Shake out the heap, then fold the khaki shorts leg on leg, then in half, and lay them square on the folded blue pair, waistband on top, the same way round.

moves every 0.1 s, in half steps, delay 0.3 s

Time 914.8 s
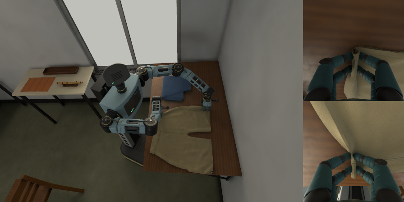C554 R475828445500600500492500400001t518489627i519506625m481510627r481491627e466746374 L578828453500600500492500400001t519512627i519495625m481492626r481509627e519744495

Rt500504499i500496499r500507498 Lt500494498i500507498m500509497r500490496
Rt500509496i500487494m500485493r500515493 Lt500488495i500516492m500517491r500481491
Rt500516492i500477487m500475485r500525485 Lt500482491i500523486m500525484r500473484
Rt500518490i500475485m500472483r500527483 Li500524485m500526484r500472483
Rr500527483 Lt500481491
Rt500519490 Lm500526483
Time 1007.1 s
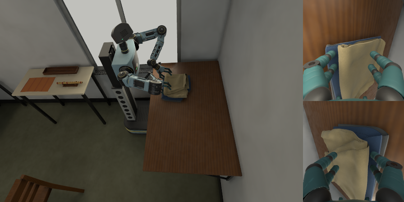C554 R495814503561579494422562508075t518455631i519546631m481549631r481455631e476732443 L499813548561579494579439492079t518546631i519451631m481451631r481545631e493734612

R496470502500500504500 L494474500i500497499m500499500
R494458500500500506500 L496460500500500504500i500502500m500504500
R498448500500500508500 L496448502502500508500i500506501m500505501
R500438496500500516500 L500436506502500516500i500507501e482452536
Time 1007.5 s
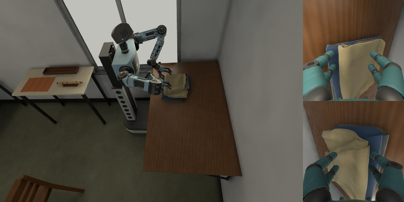C554 R495812504560579494421561508074t518455631i519545631m481546631r481455631e476730442 L499812548560580494579439492083t518546631i519447630m481449630r481545631e493733613

R504430488502502522500 L502428512502500522500e474446550
R504420474502502528500 L506420522502500528500m500502500e464446566
R500412460504500530500 L508414530502500530500e455452574
R498406446504500532500 L510406540504500532500e447456580
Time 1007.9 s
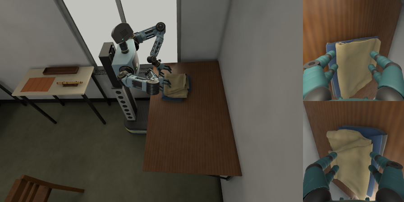C554 R495803503554584494417555508074t518455631i519545631m481546631r481455631e472724438 L499803549555584495583445492077t518546631i519453631m481453631r481546631e491726618

R498402438504500532500 L512402548504500532500e441462578
R498404436504500528500 L514404550502500530500
R500412440504500526500 L514412548502500526500
R496520522498500494500 L496498506498500500500 B500500500
